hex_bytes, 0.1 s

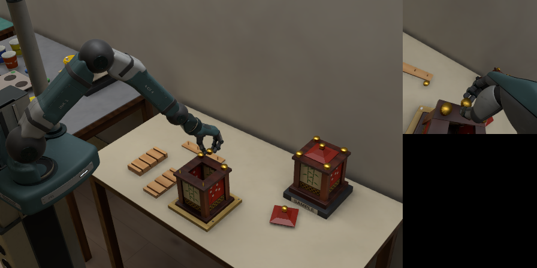R -47 1148 1479, 0 100 0, 91 0 42, 19, tips 15 30 124, 23 64 126, 7 64 126. Base. Camera 1361, -4 59 81, 100 7 0

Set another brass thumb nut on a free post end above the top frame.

6F67827E77F7803877F4A800800800800800800800800800800800800
